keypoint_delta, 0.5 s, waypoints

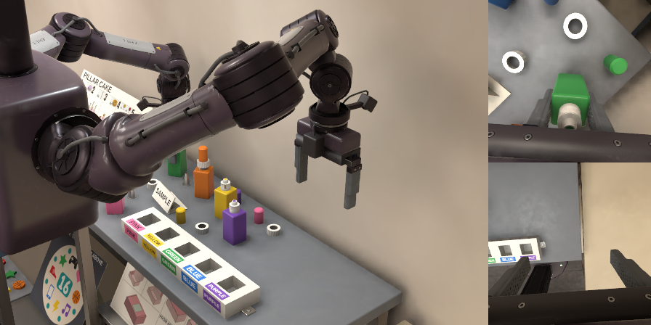R 141 612 1082, 0 100 0, 63 0 -78, 110. L -189 863 1711, 0 100 0, 31 0 95, 41. Base. Camera 920, 0 46 89, 100 0 0

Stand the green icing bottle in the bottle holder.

R500500500 L502437494498499497499500507 B500500500
